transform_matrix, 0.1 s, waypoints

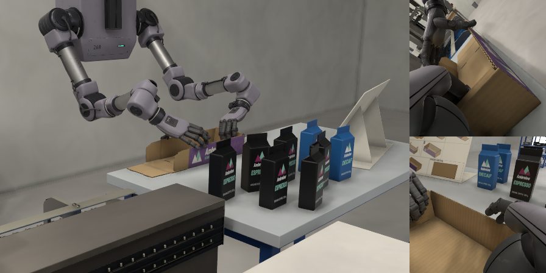R 585 -67 866, -12 54 -83, 94 34 8, 96, tips 16 -38 107, 29 132 105, 5 134 105, -19 133 102, -45 125 82. L 604 149 832, 21 -17 -96, 4 99 -17, 20, tips 15 -30 125, 22 -65 126, 5 -64 126, -12 -64 122, -32 -64 109. Base. Camera 1880 -1417 1354, -65 72 -24, 74 67 3
right matrix: -0.325 0.938 -0.124 0.585 0.772 0.339 0.538 -0.067 0.546 0.079 -0.834 0.866; gripper: 0.096; thumb: 0.016 -0.038 0.107; index: 0.029 0.132 0.105; middle: 0.005 0.134 0.105; ring: -0.019 0.133 0.102; little: -0.045 0.125 0.082
left matrix: -0.976 0.037 0.214 0.604 0.000 0.985 -0.171 0.149 -0.217 -0.167 -0.962 0.832; gripper: 0.020; thumb: 0.015 -0.030 0.125; index: 0.022 -0.065 0.126; middle: 0.005 -0.064 0.126; ring: -0.012 -0.064 0.122; little: -0.032 -0.064 0.109
base: 0.000 0.000 0.000

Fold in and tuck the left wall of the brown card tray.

right matrix: -0.294 0.943 -0.152 0.578 0.772 0.329 0.544 -0.066 0.563 0.043 -0.825 0.852; thumb: 0.014 -0.034 0.109; middle: 0.005 0.129 0.108; ring: -0.019 0.133 0.101; little: -0.044 0.123 0.085
left matrix: -0.983 0.021 0.185 0.605 -0.004 0.991 -0.133 0.152 -0.186 -0.131 -0.974 0.823; gripper: 0.019; thumb: 0.015 -0.030 0.124; index: 0.022 -0.064 0.126; middle: 0.005 -0.063 0.125; ring: -0.013 -0.064 0.122; little: -0.032 -0.065 0.109
